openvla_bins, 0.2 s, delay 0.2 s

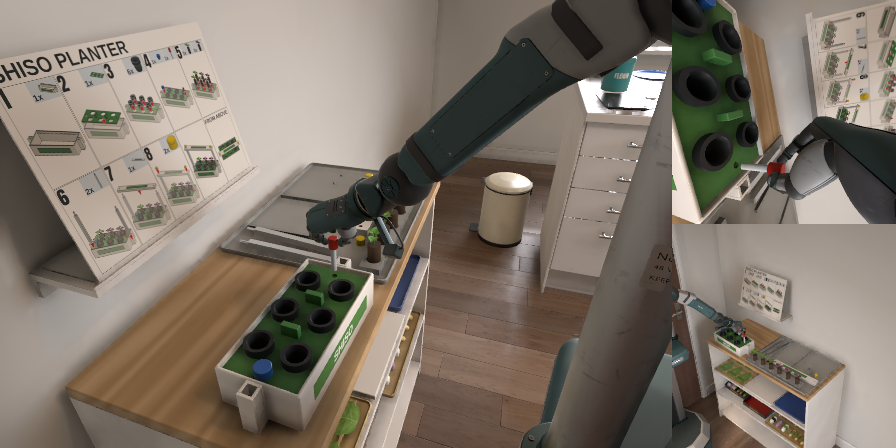R -6 30 800, 6 42 91, -99 -8 10, 6, tips 16 32 124, 15 61 125, 6 44 66. Base. Camera 1438, -4 -86 -51

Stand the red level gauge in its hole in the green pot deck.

128 129 128 128 128 128 0 128 128 128 128 128 128 128 128 128 128 128 128
